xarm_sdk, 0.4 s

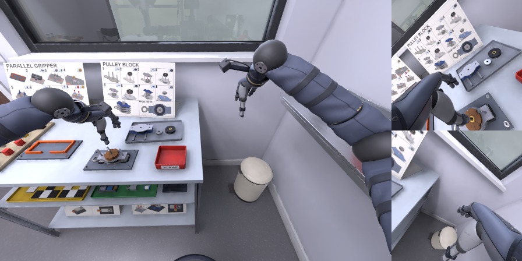R 619 -112 203, 0 0 -100, 100 0 0, 96, tips 15 -12 123, 21 106 124, 4 106 125, -13 107 122, -28 104 102. L 497 378 121, 1 0 -100, -99 -13 -1, 75, tips 15 -2 125, 24 -92 126, 7 -92 125, -10 -41 64, -22 -40 58. Base. Camera 134 9 488, 74 8 -66, 11 -99 0
right.set_servo_cartesian([619.2, -112.1, 202.9, -179.9, 0.0, 90.0])
right.set_gripper_position(850)
right.move_thumb(15.0, -12.0, 123.1)
right.move_index(21.1, 105.6, 124.2)
right.move_middle(4.0, 106.3, 125.3)
right.move_ring(-12.5, 106.7, 121.6)
right.move_little(-28.1, 104.3, 102.2)
left.set_servo_cartesian([497.3, 378.0, 121.2, -179.5, 0.0, -82.3])
left.set_gripper_position(662)
left.move_thumb(14.5, -1.9, 124.7)
left.move_index(24.0, -91.5, 125.6)
left.move_middle(6.8, -91.8, 125.5)
left.move_ring(-9.8, -40.5, 64.3)
left.move_little(-21.7, -39.7, 57.9)
base.move(0.0, 0.0, 0.0)

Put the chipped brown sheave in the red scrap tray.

right.set_servo_cartesian([619.1, -112.1, 203.0, -180.0, 0.0, 90.0])
left.set_servo_cartesian([457.1, 388.3, 97.6, -180.0, 0.0, -82.8])
left.set_gripper_position(663)
left.move_thumb(14.6, -2.0, 124.7)
left.move_index(23.9, -92.1, 125.5)
left.move_middle(6.7, -92.0, 125.5)
left.move_ring(-9.8, -40.6, 65.3)
left.move_little(-21.5, -39.6, 58.2)
